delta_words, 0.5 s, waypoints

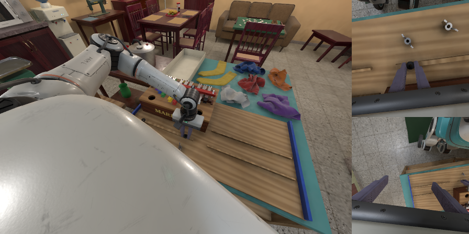R 393 86 -114, 0 100 0, -74 0 67, 128. L 52 547 310, 0 100 0, -92 1 40, 23. Base. Head 42 52. Camera 583, 0 78 62, 100 0 0

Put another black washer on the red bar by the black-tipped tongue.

R right 0 L right 32 up 125 away 40 ccw 22 close 23 E499500
